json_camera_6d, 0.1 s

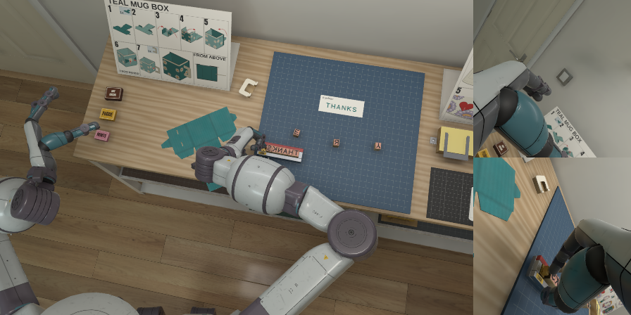R 78 -19 1480, 64 33 70, 27 -94 20, 12, tips 21 35 153, 23 81 155, 8 54 93. L -412 -118 1127, 61 -66 44, 78 60 -17, 119, tips 21 13 152, 30 -130 154, 6 -130 154. Base. Camera 1483, -8 -26 -96
{"right": {"position": [0.078, -0.019, 1.480], "rotation": [-0.725, -0.063, 0.686, 0.267, -0.944, 0.196], "gripper": 0.012, "thumb": [0.021, 0.035, 0.153], "index": [0.023, 0.081, 0.155], "middle": [0.008, 0.054, 0.093]}, "left": {"position": [-0.412, -0.118, 1.127], "rotation": [0.151, -0.444, -0.883, 0.780, 0.602, -0.169], "gripper": 0.119, "thumb": [0.021, 0.013, 0.152], "index": [0.030, -0.130, 0.154], "middle": [0.006, -0.130, 0.154]}, "base": [0.000, 0.000, 0.000]}

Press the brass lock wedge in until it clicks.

{"right": {"position": [0.080, -0.016, 1.489], "rotation": [-0.728, -0.056, 0.684, 0.267, -0.941, 0.208], "gripper": 0.012, "thumb": [0.022, 0.035, 0.153], "index": [0.023, 0.080, 0.155], "middle": [0.009, 0.054, 0.093]}, "left": {"position": [-0.411, -0.120, 1.128], "rotation": [0.152, -0.445, -0.883, 0.780, 0.602, -0.169], "gripper": 0.119, "thumb": [0.021, 0.013, 0.152], "index": [0.030, -0.130, 0.154], "middle": [0.006, -0.130, 0.154]}, "base": [0.000, 0.000, 0.000]}
